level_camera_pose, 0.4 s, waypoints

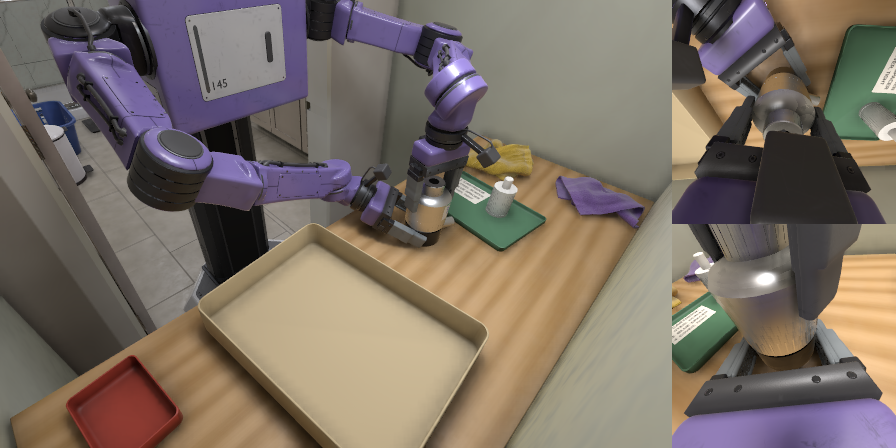R 189 490 557, 89 36 -28, -30 0 -95, 77. L 192 412 556, 0 100 0, 88 0 47, 79. Camera 511, 1 66 75, 100 -2 0
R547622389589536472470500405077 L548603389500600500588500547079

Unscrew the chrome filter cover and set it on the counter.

R547622389589535472470500405068 L548603389500600500542500591069
